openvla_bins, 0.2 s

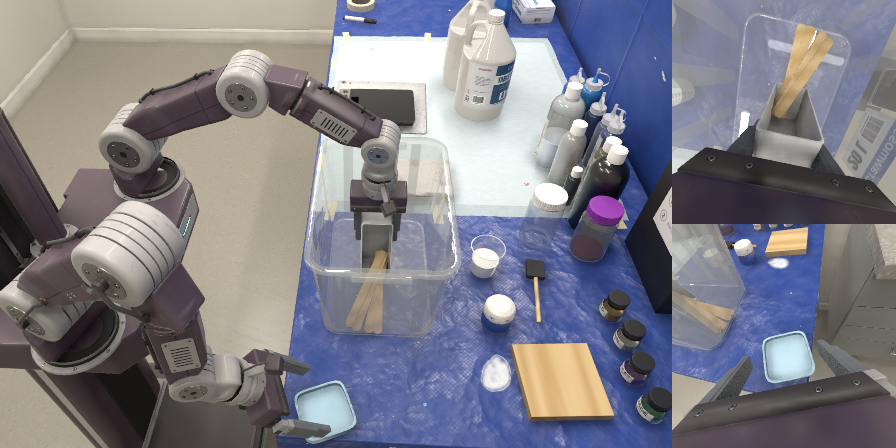R -44 309 933, 63 37 68, 31 68 -66, 110. L 88 20 1146, 3 63 78, -100 -3 6, 66. Camera 1779, -2 -69 -72

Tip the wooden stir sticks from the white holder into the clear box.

128 128 128 128 128 128 255 128 134 125 154 129 127 120
